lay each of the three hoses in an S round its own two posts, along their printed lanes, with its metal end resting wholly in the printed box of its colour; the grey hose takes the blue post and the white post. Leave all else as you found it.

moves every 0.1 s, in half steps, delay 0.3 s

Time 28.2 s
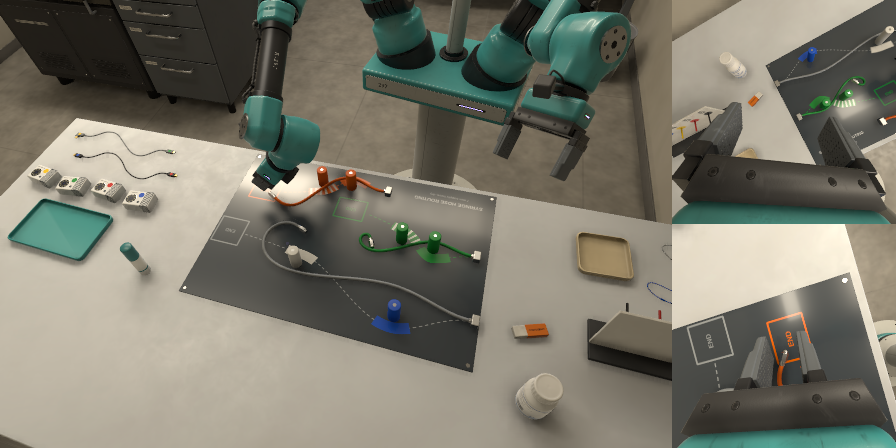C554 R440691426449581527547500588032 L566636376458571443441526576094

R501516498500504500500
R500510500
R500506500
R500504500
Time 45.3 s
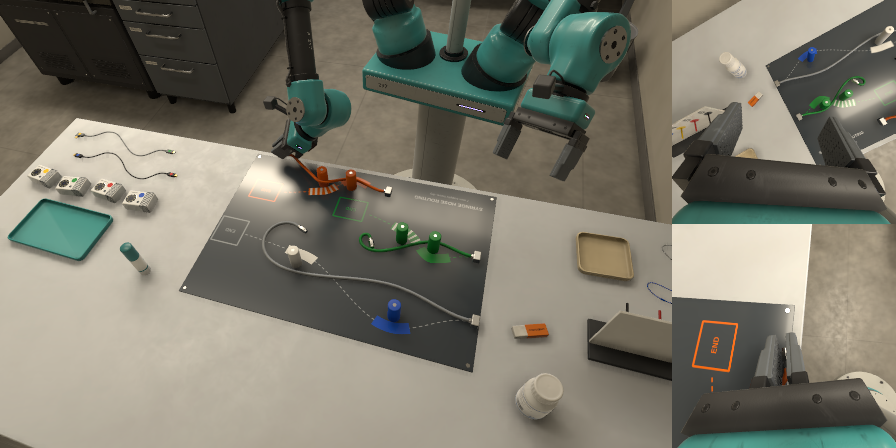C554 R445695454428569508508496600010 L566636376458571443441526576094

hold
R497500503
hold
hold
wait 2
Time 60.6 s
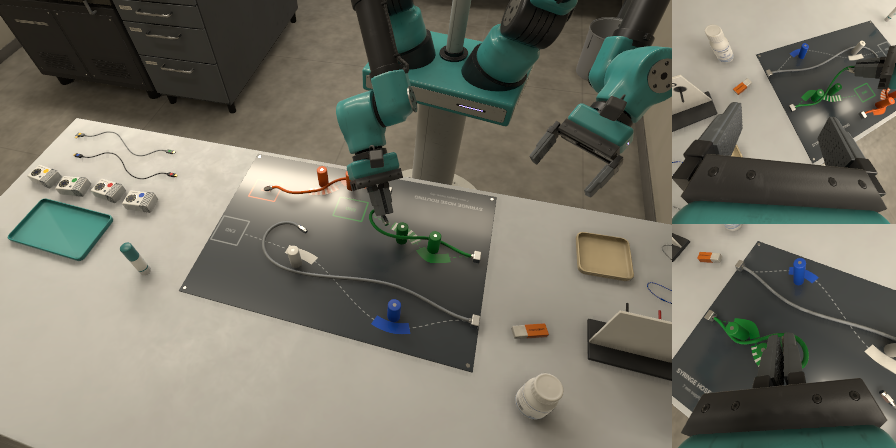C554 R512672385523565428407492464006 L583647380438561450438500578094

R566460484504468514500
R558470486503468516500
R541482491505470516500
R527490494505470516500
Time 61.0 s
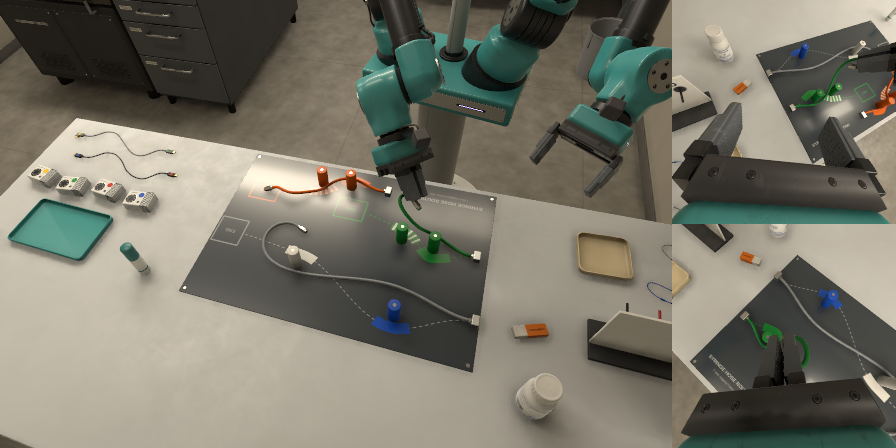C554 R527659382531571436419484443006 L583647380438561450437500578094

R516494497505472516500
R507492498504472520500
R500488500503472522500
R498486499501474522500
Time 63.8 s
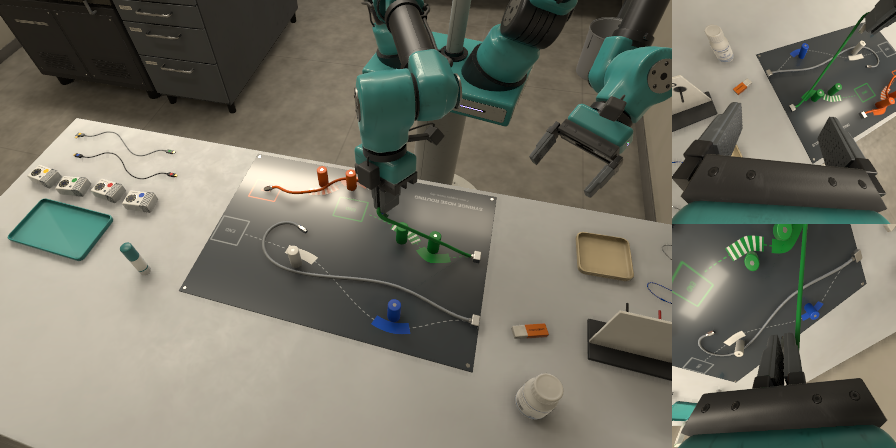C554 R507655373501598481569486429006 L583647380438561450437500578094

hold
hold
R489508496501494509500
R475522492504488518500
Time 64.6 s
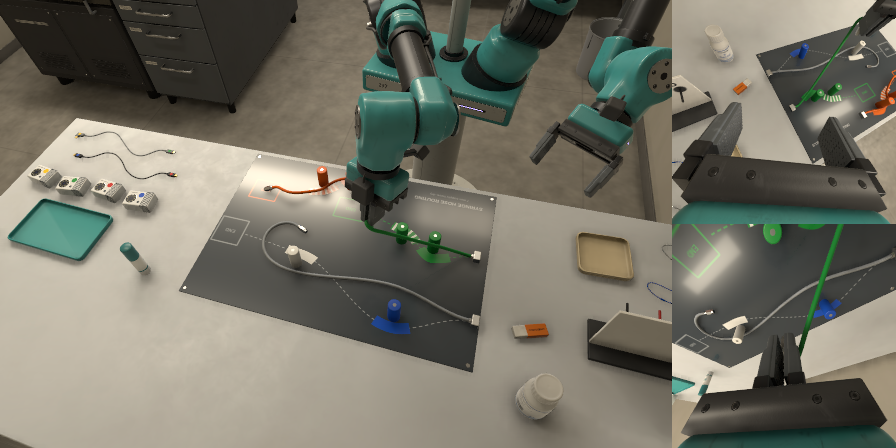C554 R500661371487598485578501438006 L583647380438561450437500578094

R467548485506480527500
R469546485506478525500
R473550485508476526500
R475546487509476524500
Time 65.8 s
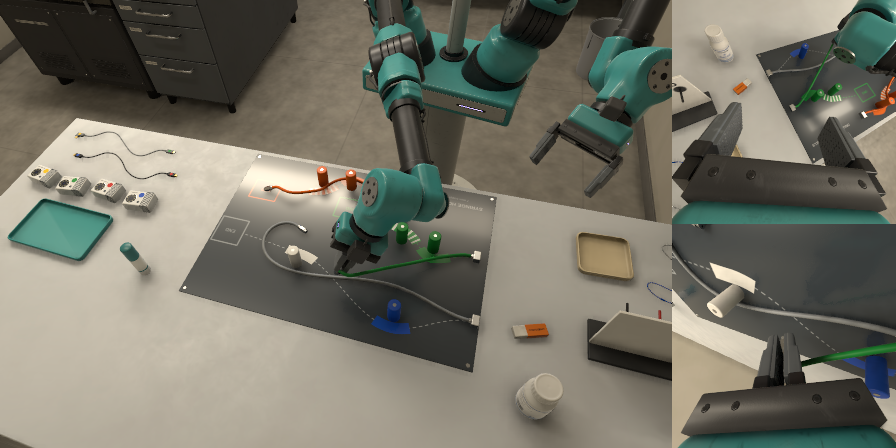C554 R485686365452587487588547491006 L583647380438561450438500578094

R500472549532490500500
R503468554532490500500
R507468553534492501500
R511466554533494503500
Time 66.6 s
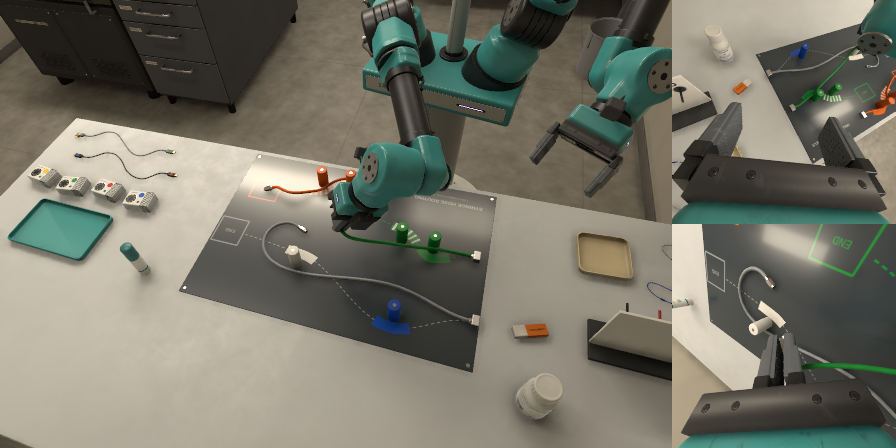C554 R486674385450585518586544527005 L583647380438561450438500578094

R528472548530496510500
R533472547528494510500
R537476548527494507500
R539478547526494505500
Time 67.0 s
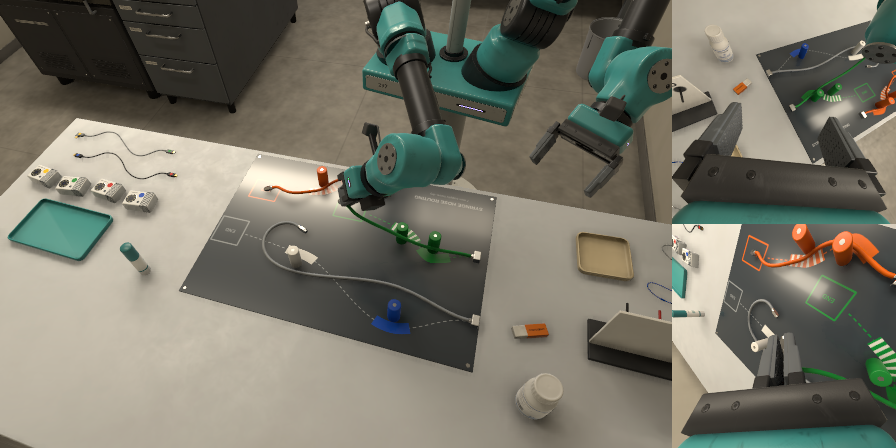C554 R491668396445576534582542540005 L583647380438561450438500578094

R545480547523492501500
R547486548522492497500
R535514554526496492500
R514548558527500488500
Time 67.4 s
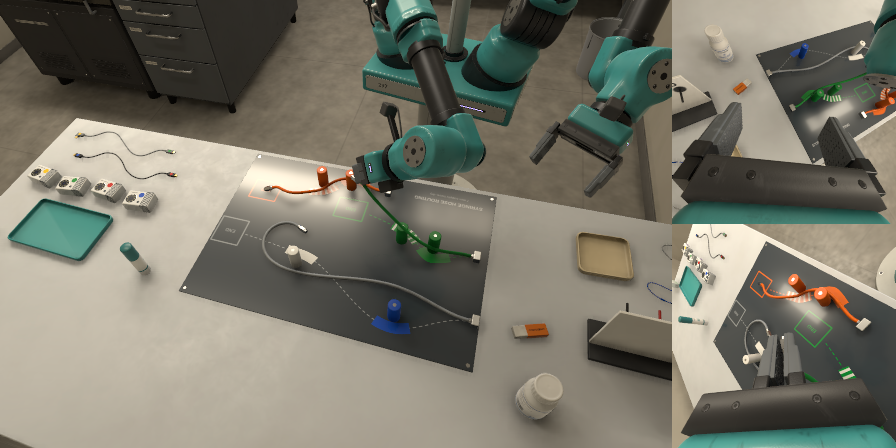C554 R499663406439566544577536552005 L583647380438561450438500578094

R499572552529502484500
R493584546529504484500
R490586537526502486500
R489576526521498488500
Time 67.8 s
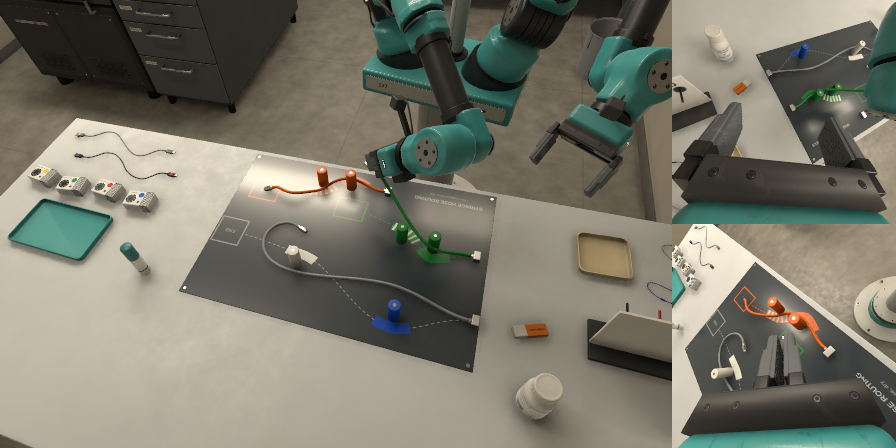C554 R504671417444561556578518560005 L583647380438561450438500578094

R486548510514494490500
R484518497506490494500
R486502497501492496500
L500500500
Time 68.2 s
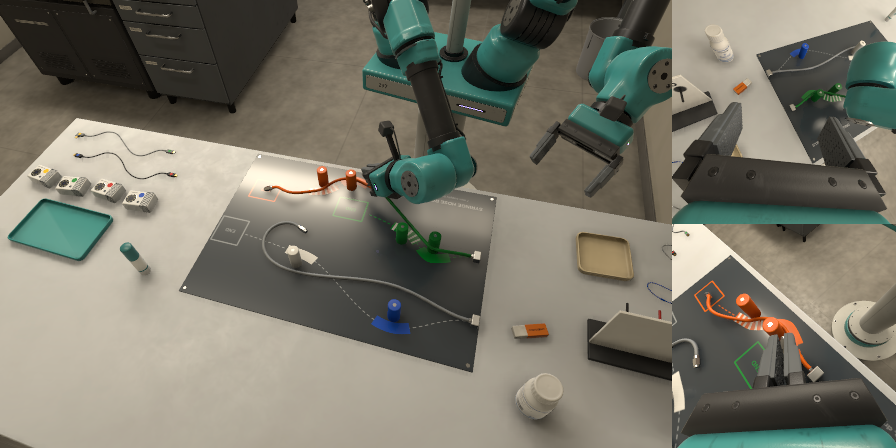C554 R502687423449557564578501562005 L583647380438561450437500578094

hold
hold
R490500499504490501500
R482502492504480499500
R475502485503476497500
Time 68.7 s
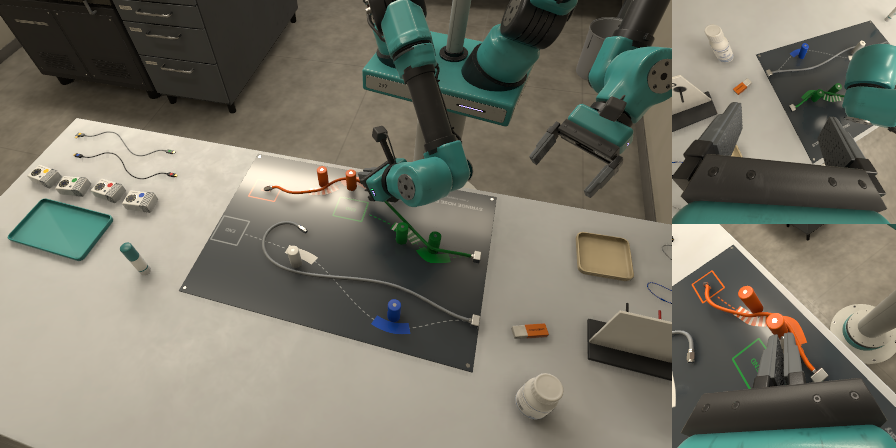C554 R500688422448558562576499565005 L583647380438561450438500578094

R470502482503472499500
R469500479503468499500
R470500477503468499500
R470502475501466498500
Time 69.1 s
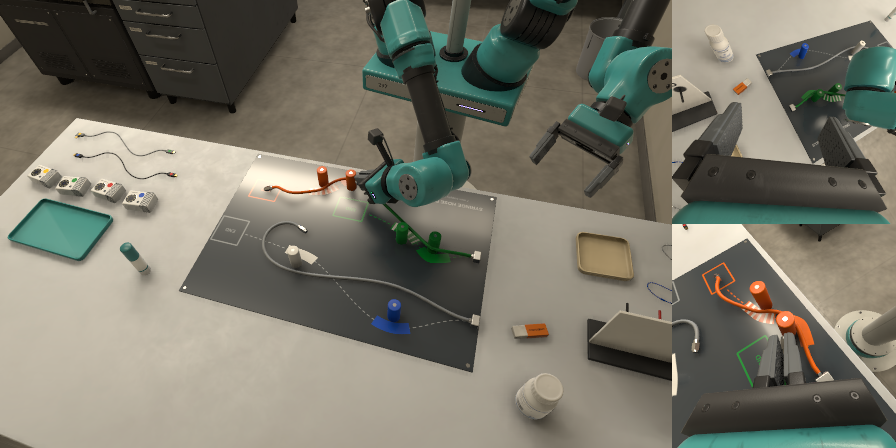C554 R497688419440558555566496575005 L583647380438561450438500578094

R473502474500464500500
R474500472502464501500
R476500471503464499500
R477500469501464498500
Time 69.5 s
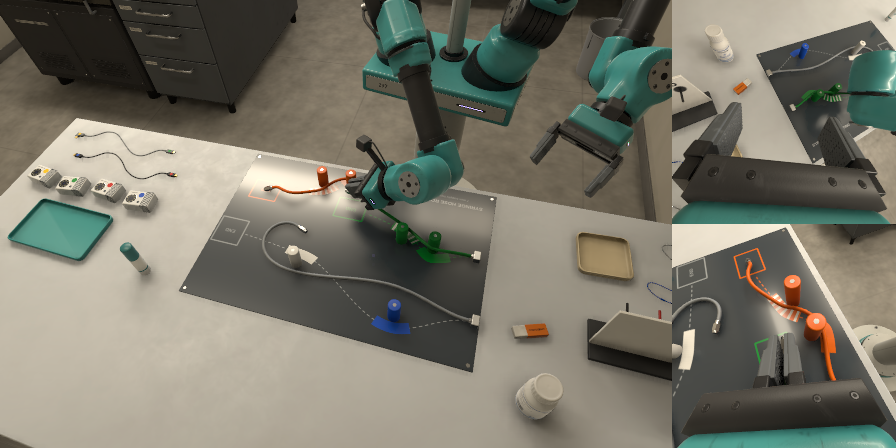C554 R491689413429559539545495589005 L583647380438561450438500578094

R479502470501464498500
R481502468501464498500
R482500466500466500500
R484500465500466500500
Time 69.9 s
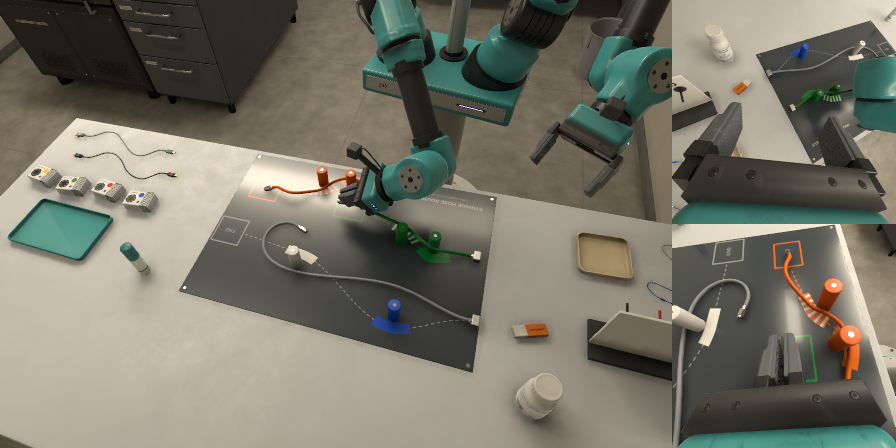C554 R487689406422560520520493598005 L583647380438561450438500578094

R487500464501464498500
R489500465501464498500
R491500465501464498500
R491502463501464498500
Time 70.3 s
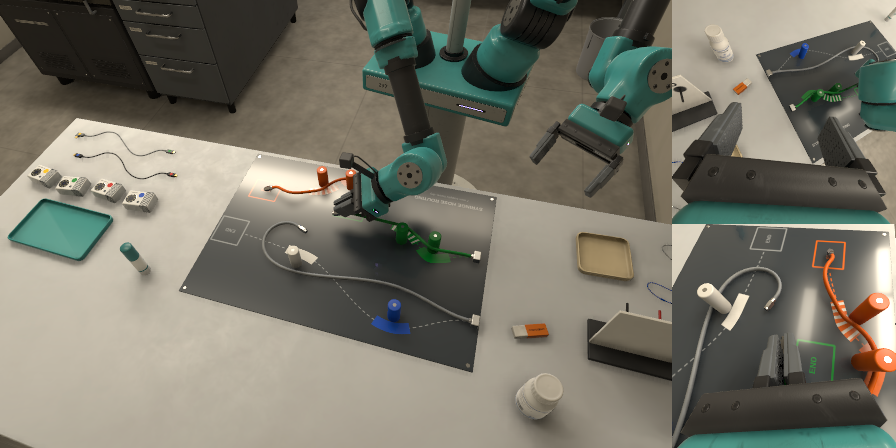C554 R484689399421561500494493600005 L583647380438561450438500578094

R494500462498466499500
R498500461500466500500
R499500464501464498500
R500502462501464498500
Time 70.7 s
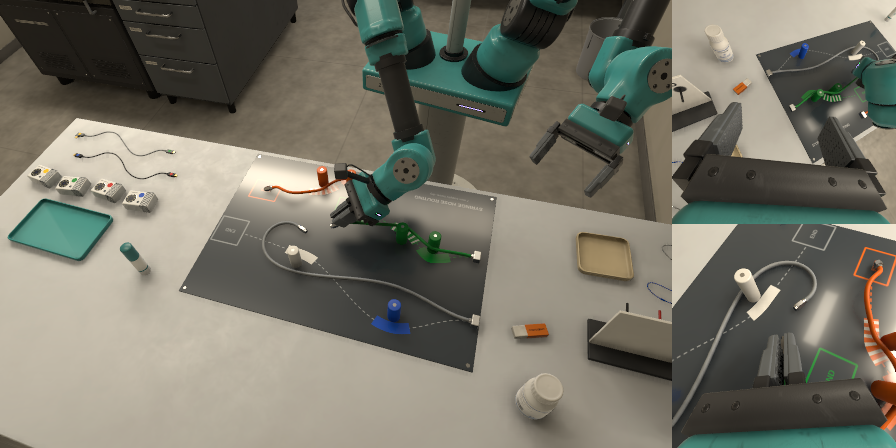C554 R483690391425563480468492594005 L583647380438561450437500578094

R505500461500464500500
R506500462500464500500
R508500465501464498500
R510500463501466498500
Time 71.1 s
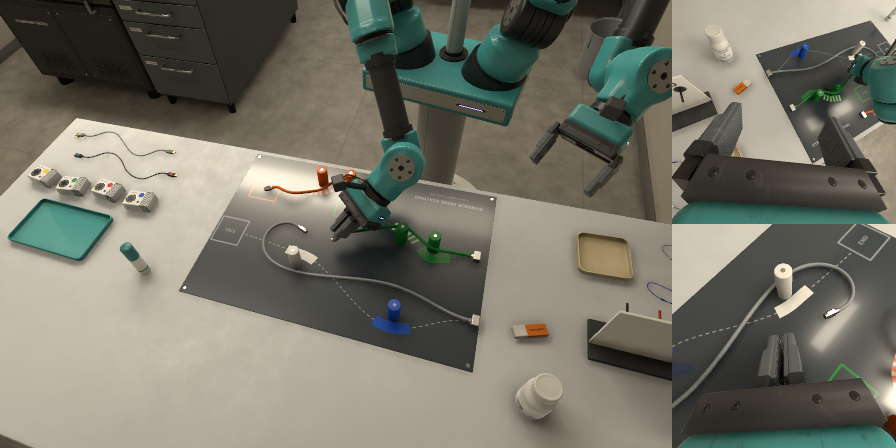C554 R484691383433564462445492583005 L583647380438561450438500578094

R512498464501466498500
R516500465500464500500
R518500466500462500500
R520500467501464498500
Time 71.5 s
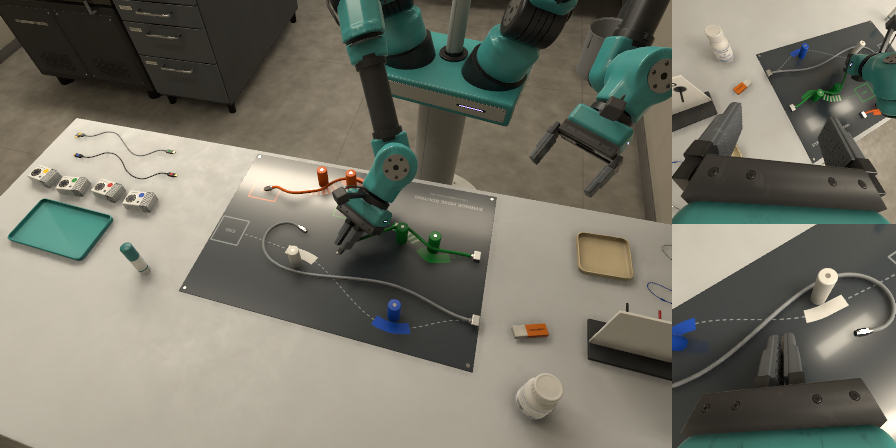C554 R487691376446565447425491566005 L583647380438561450437500578094

R522500467501464498500
R525500468500464500500
R527500471500464500500
R528500474500466500500
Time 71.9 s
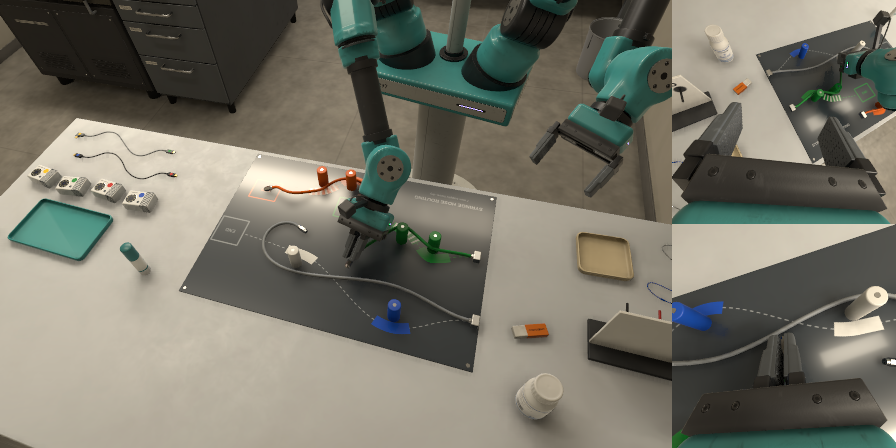C554 R491692369462567436410491544005 L583647380438561450437500578094

R530502474500466500500
R532500475499468502500
R530500479499470502500
R530498481498474499500
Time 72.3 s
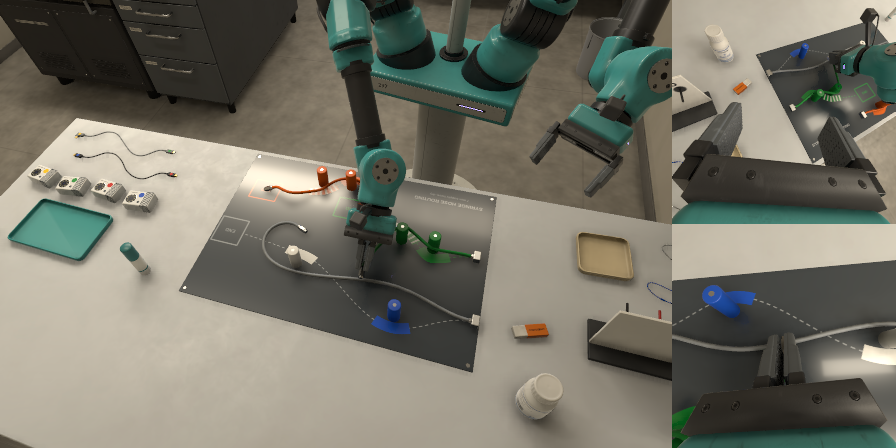C554 R498692363480567429402491519005 L583647380438561450437500578094

R522498486498480499500
R512498489
hold
hold
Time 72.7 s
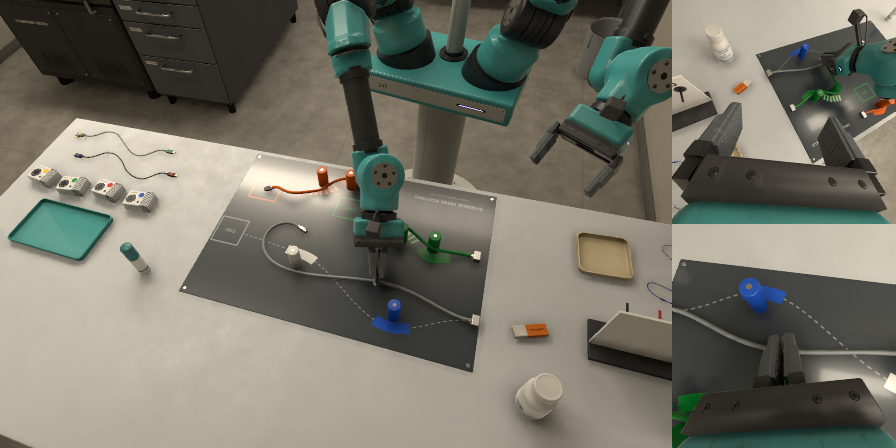C554 R504693360495568427400490498005 L583647380438561450437500578094

hold
hold
hold
hold
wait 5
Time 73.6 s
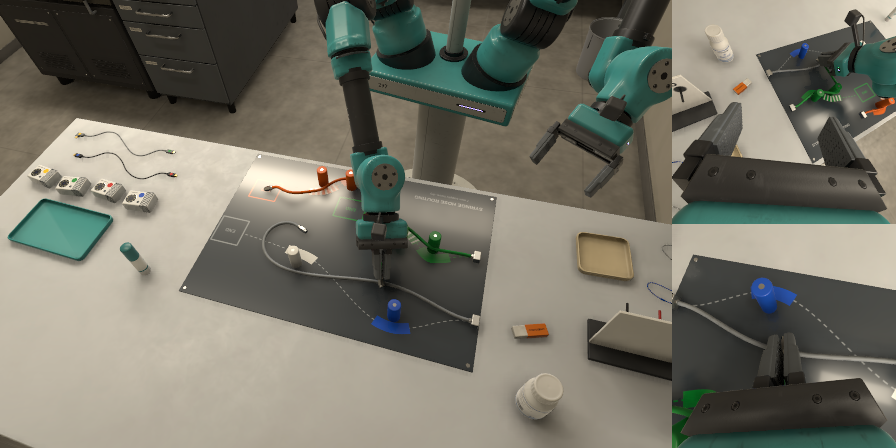C554 R505693359497568426401490496005 L583647380438561450437500578094

hold
hold
hold
hold
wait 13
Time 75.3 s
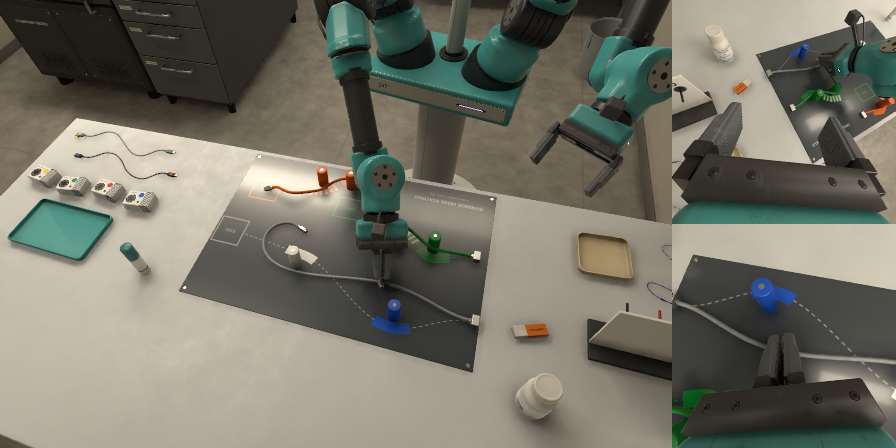C554 R505693359497568426401490496005 L583647380438561450437500578094

hold
hold
hold
hold
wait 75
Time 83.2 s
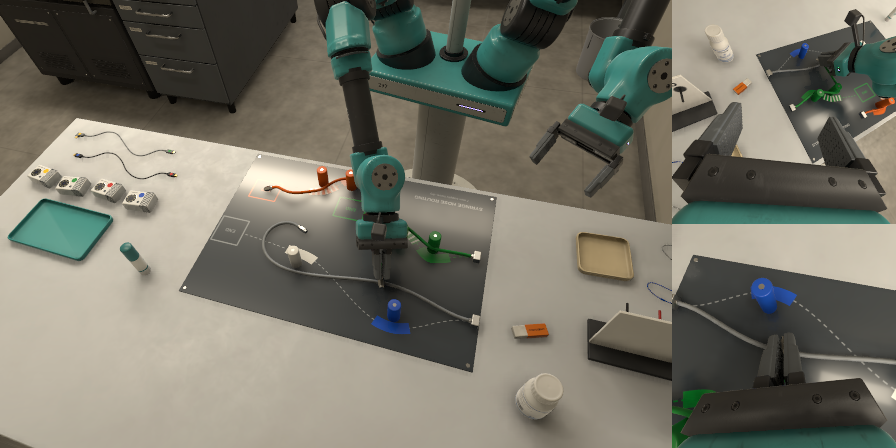C554 R505693359497568426401490496005 L583647380438561450437500578094

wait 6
R490494505499504496500
R482490515501510490500
R477484526501516484500
R473482535502522482500
R471482541504526482500
R478484541504526482500
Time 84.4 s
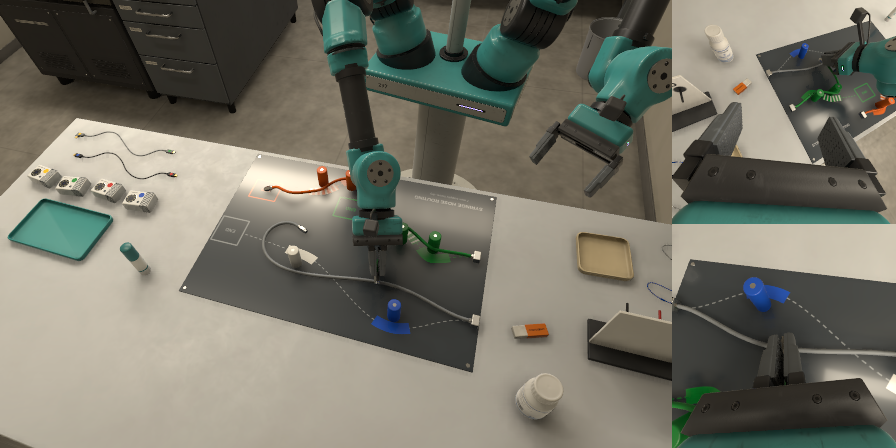C554 R502691363496568427400498503005 L583647380438561450438500578094

R481484544501528484500
R483486545501530484500
R487486544501530485500
R492486544498530487500
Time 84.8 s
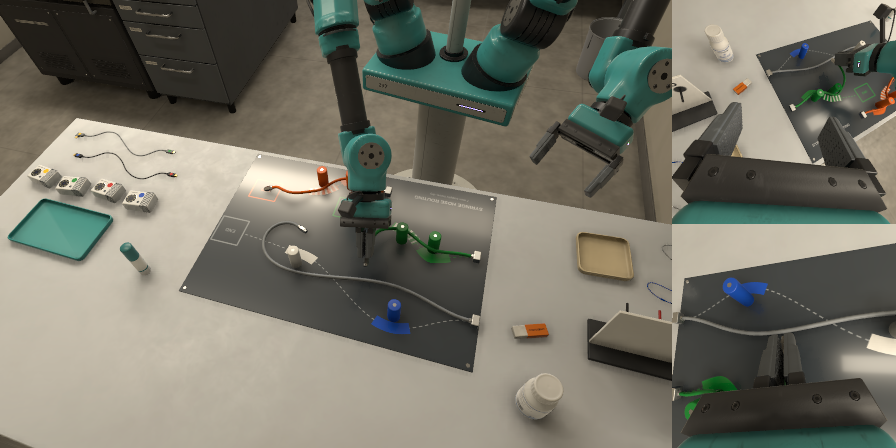C554 R497687372491570429403511523005 L583647380438561450438500578094

R496488543498532489500
R500490542498532489500
R504492539497532491500
R504492537496532492500
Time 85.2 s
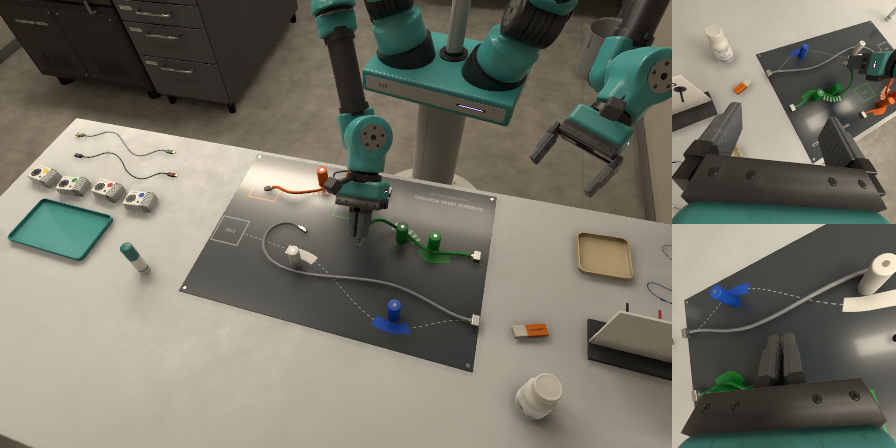C554 R495684382482571432413522545005 L583647380438561450438500578094

R509494537496532492500
R509492535496532492500
R511496531497532495500
R512496527497532497500
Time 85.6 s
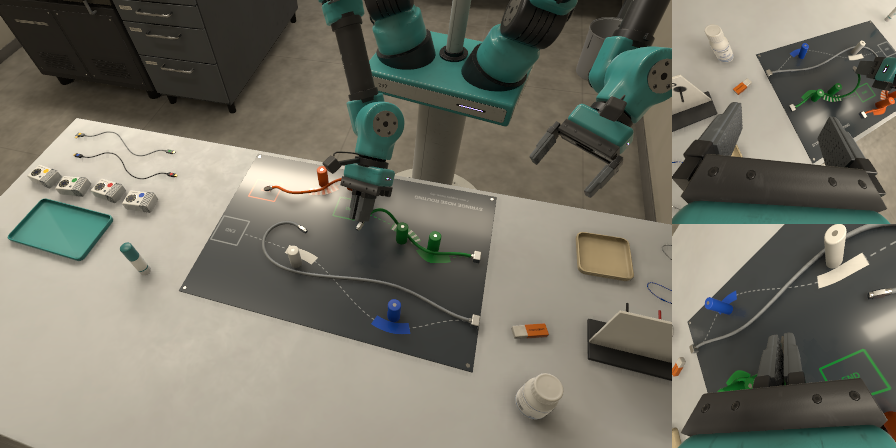C554 R496682390471570435429529564005 L583647380438561450438500578094

R513498525496534499500
R511498523496534499500
R510500520496532499500
R511498518496534499500
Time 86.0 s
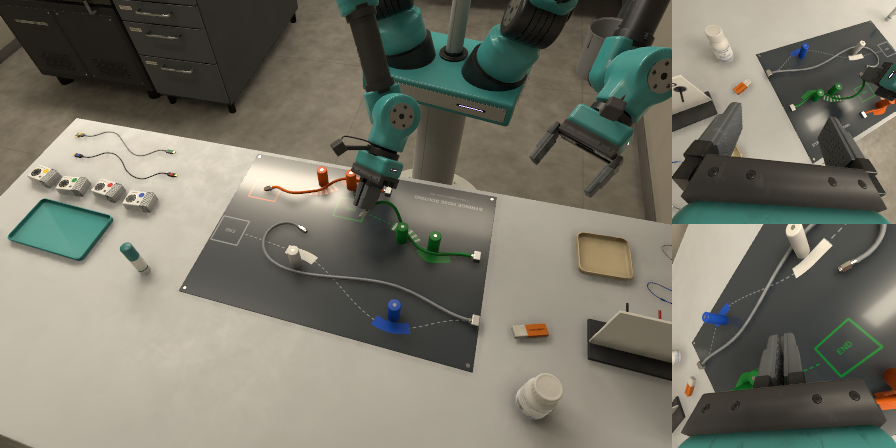C554 R498682397458569442448534578005 L583647380438561450438500578094

R509500516498534499500
R508500513500532500500
R505500510500530500500
R506500508500528500500
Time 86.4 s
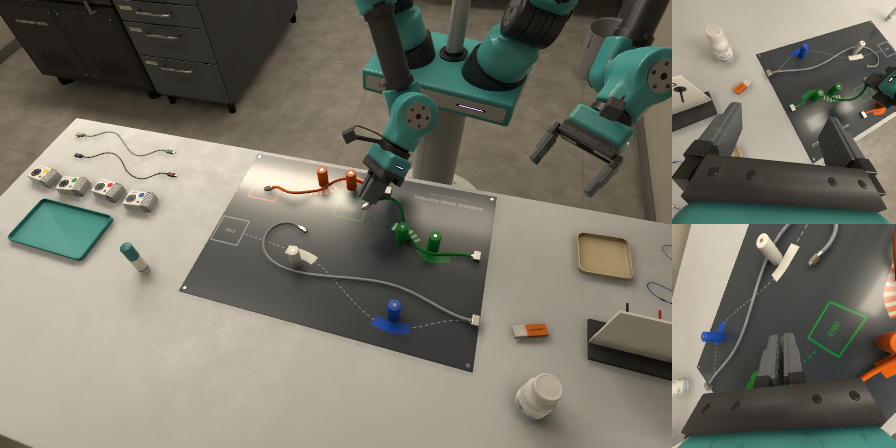C554 R500681401445569452469537588005 L583647380438561450437500578094

R504500508500528500500
R503500505502522501500
R499500502502512501500
R500500500500504500500
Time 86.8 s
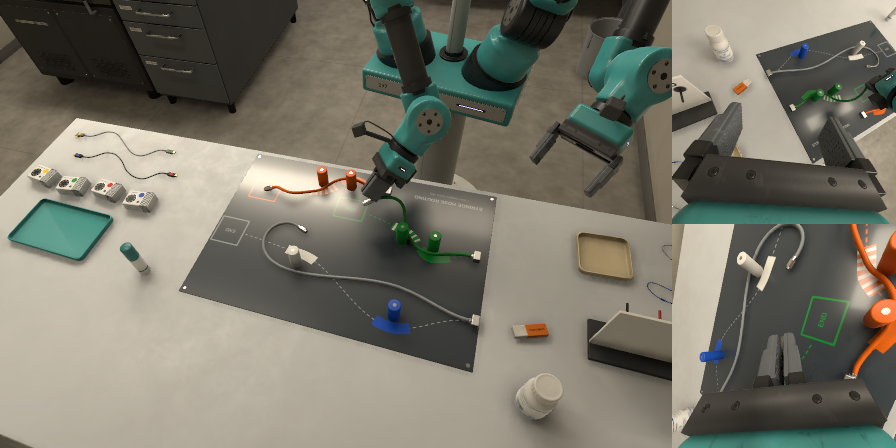C554 R502681403436569465490537592005 L583647380438561450437500578094

hold
hold
R487514508504508501500
R470530519509518503500
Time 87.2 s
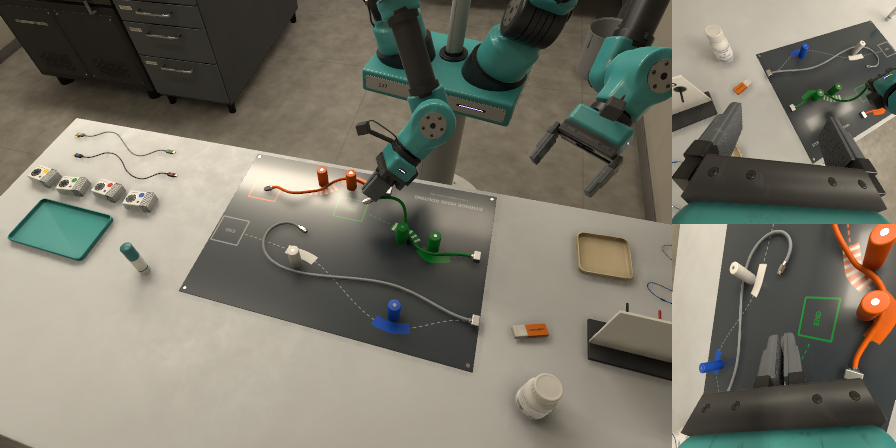C554 R501681403435569470495536593005 L583647380438561450437500578094

R463542523513524504500
R463544521513528504500
R474532514511530504500
R489512507507530504500
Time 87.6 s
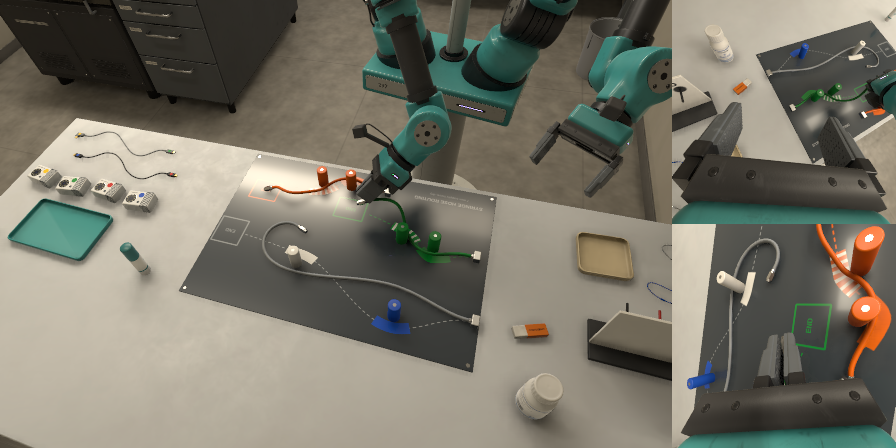C554 R496687407431569481505531595005 L583647380438561450437500578094

R499504502505532504500
R500502500506534502500
R498500499504534501500
R498502499504534501500
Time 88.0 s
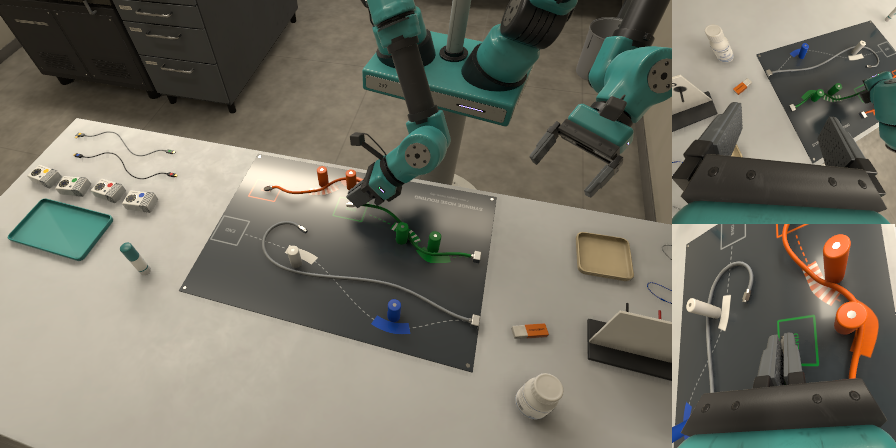C554 R493692409427568503527525593005 L583647380438561450437500578094

R499502502506534500500
R500500500504534499500
R500500500504534499500
R502502501504534499500
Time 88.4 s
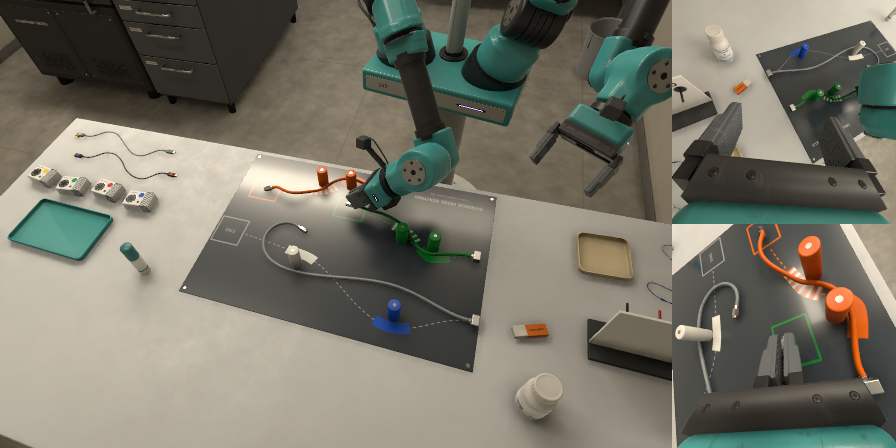C554 R492692409430568524550522584005 L583647380438561450437500578094

R503500499503532499500
R501500498503532499500
R501502498502534501500
R501502498500532500500
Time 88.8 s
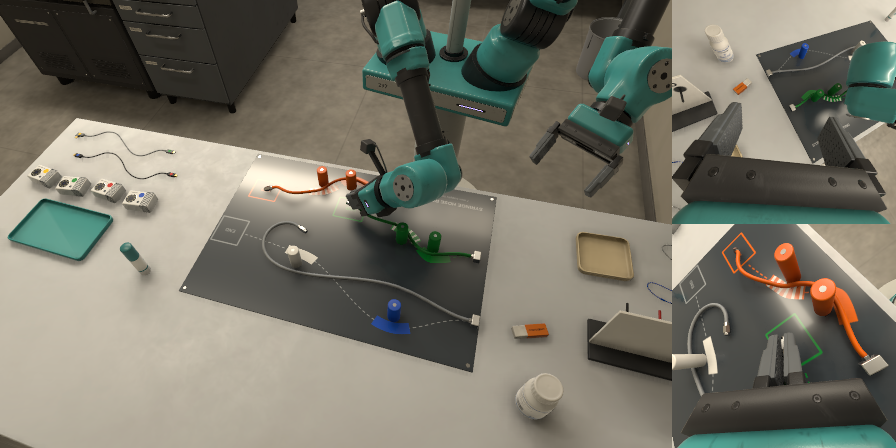C554 R493692409440567543570519568005 L583647380438561450437500578094

R501502498496532499500
R500502500494532498500
R503502499495530496500
R503504499493528496500
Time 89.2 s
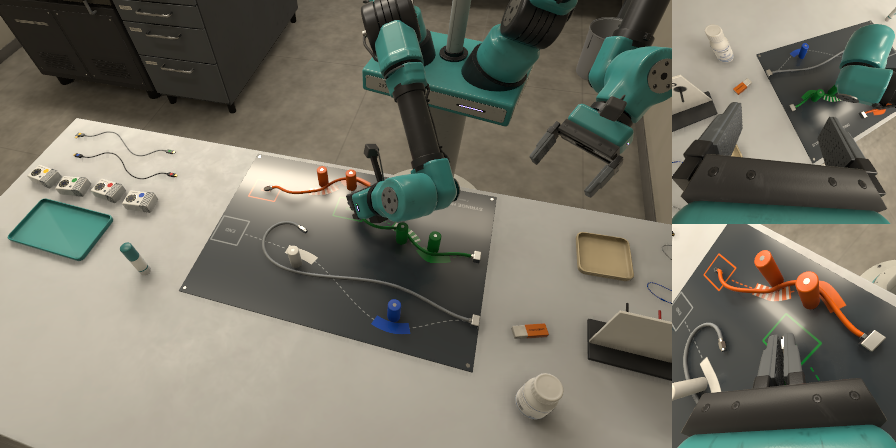C554 R493692409453568556586519548005 L583647380438561450437500578094

R501506498491528497500
R501508498491528497500
R500512500492524497500
R500514500494522498500
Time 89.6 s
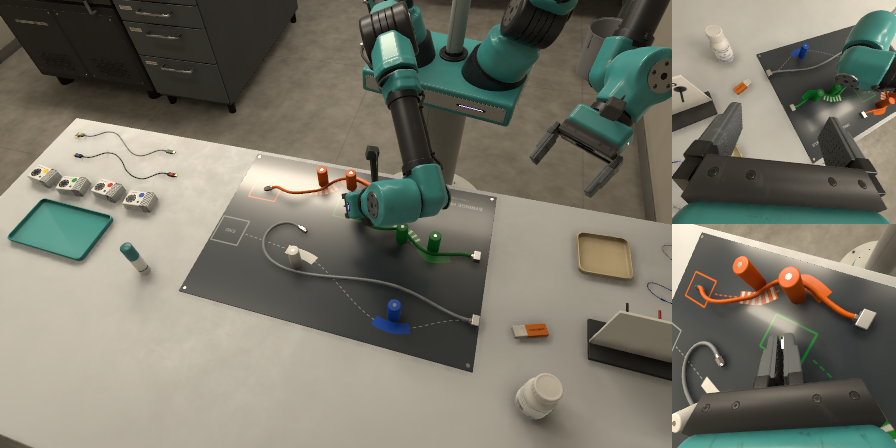C554 R493693409468573561595518527005 L583647380438561450437500578094

R503514499495518496500
R503512499497514497500
R500506500500512500500
R500506500502508501500
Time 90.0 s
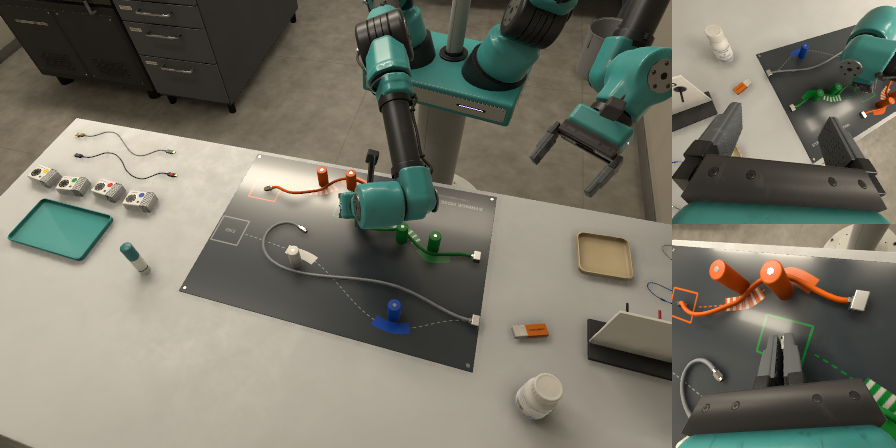C554 R494696408481576562598517510005 L583647380438561450437500578094

R500506500500504500500
hold
hold
hold
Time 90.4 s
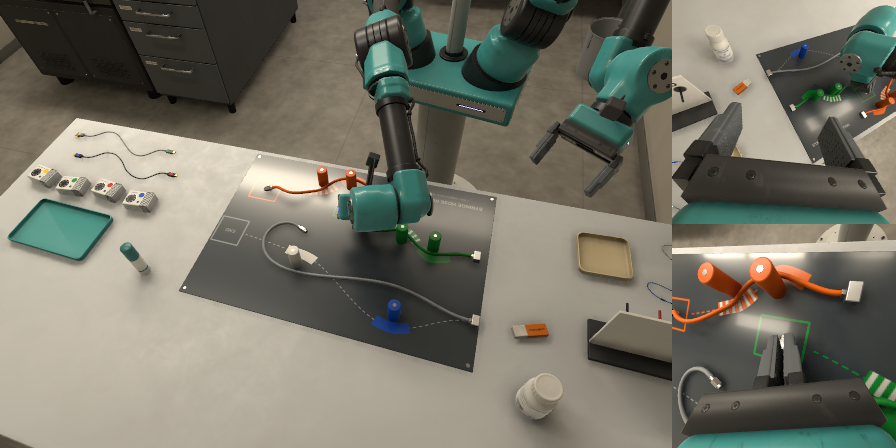C554 R494697408485576563598517504005 L583647380438561450437500578094

hold
R499506502
R499508502
R499508502
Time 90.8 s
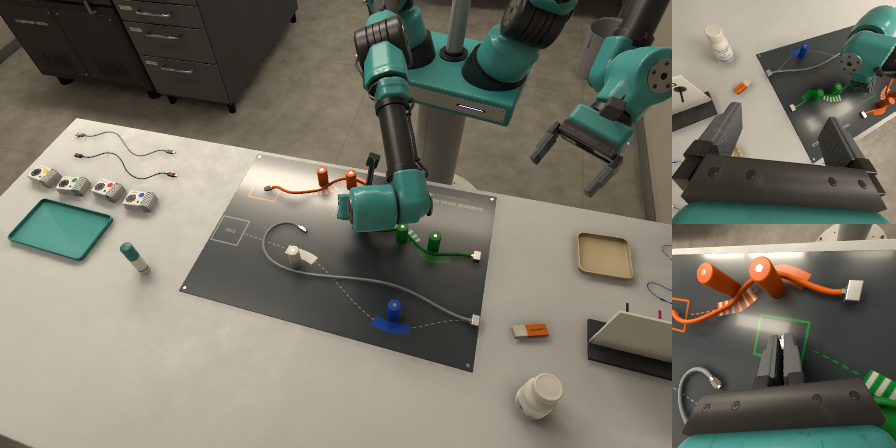C554 R494697408485576563598517503005 L583647380438561450438500578094

R499508502501500498526
hold
R499504502500500500500
R502500501
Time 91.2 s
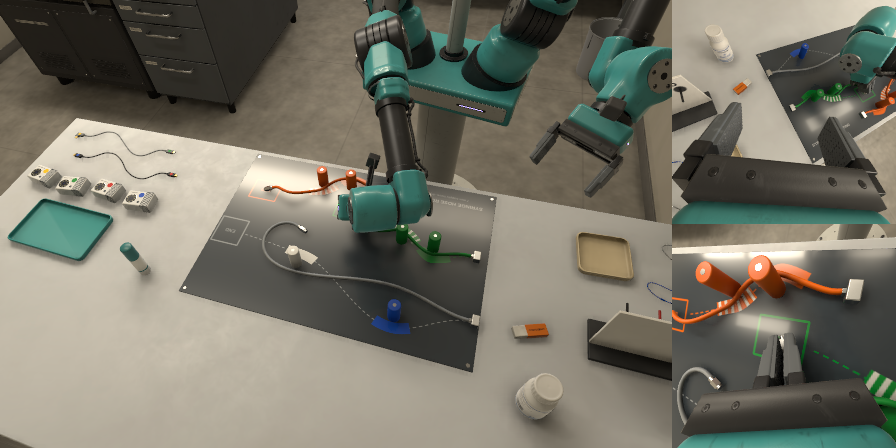C554 R494697408485576563599517503009 L583647380438561450437500578094

hold
L500500500
hold
hold
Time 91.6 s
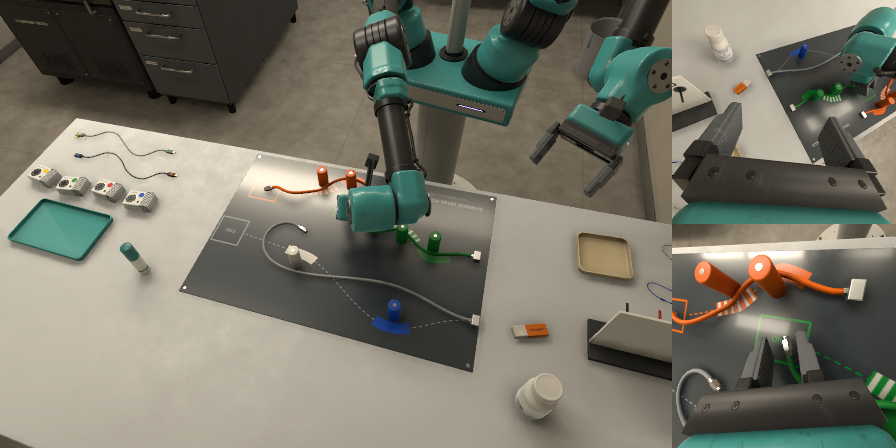C554 R493698409485576563599517503031 L583647380438561450438500578094

hold
hold
R504490499
R504474499498498499500
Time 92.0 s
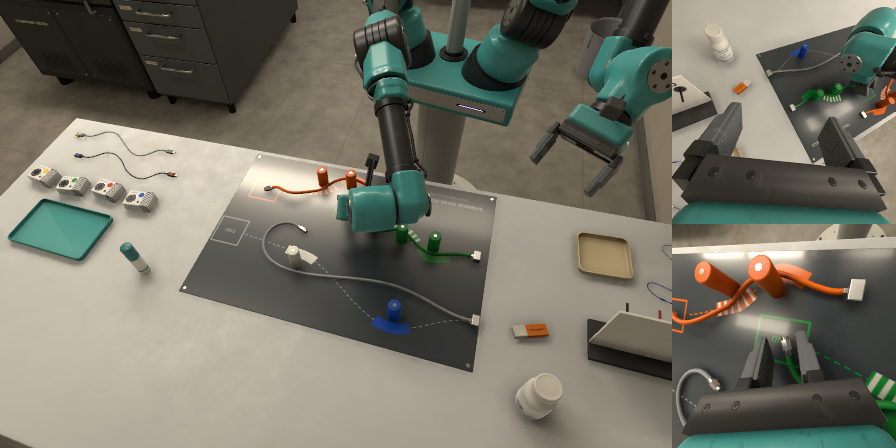C554 R493698408485576563599517503031 L583647380438561450437500578094

R501452496496498501500
R499440496494500500508
R497450497492508499500
R492466497492518499500
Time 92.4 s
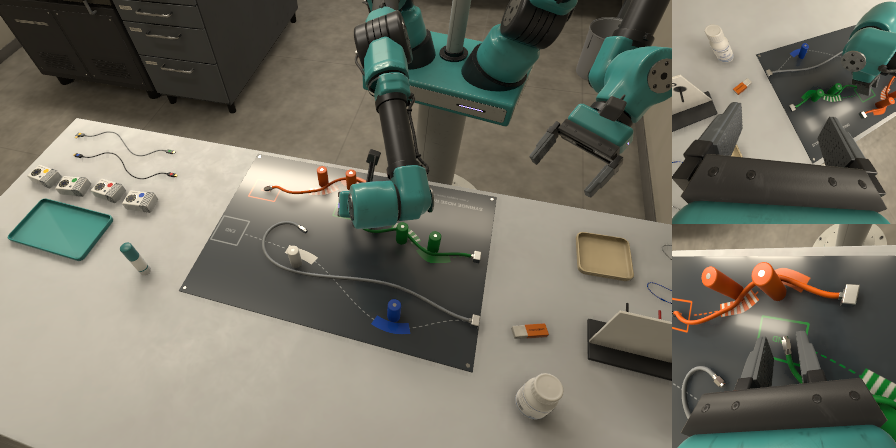C554 R494692408484577562598517504031 L583647380438561450437500578094

R486476497492526499500
R484474497488532498500
R485476495489534496500
R487478496491536495500
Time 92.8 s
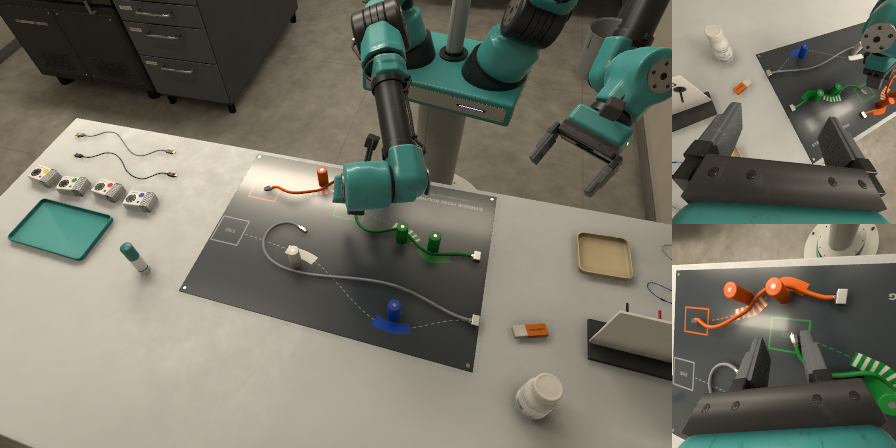C554 R493683407492581558598516491039 L583647380438561450438500578094

R489484496493536496500
R487482496493536496500 L496502499500500500460
R487484494495536496500 L479510493503502497460
R487484494495536496500 L456518485506502496460
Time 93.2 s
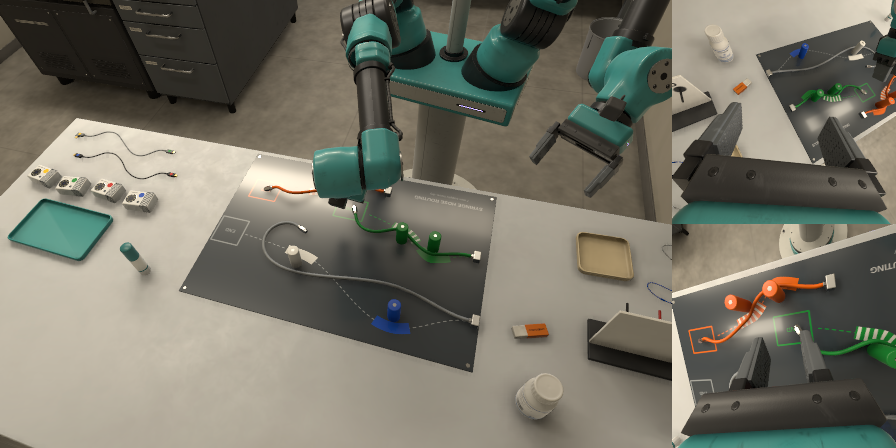C554 R489678407509585552592512464039 L583647380438561450438500578094

R485488493497536495500 L434526478506498494460
R485486493498536493500 L420530475509496492460
R488490492498536493500 L414534473511492493460
R485488493500536494500 L415534471511488493460
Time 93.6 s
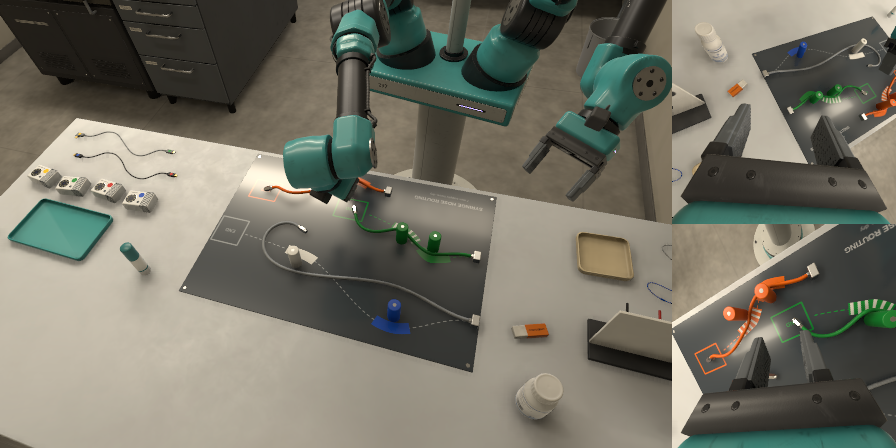C554 R486675405526586544579508439039 L574651377440565453438500578066

R484492492502536494500 L417532472510486495460
R484492492502536494500 L417532472508484494460
R484492492500534494500 L419530473506484496467
R485494493500534494500 L420530473506484496500
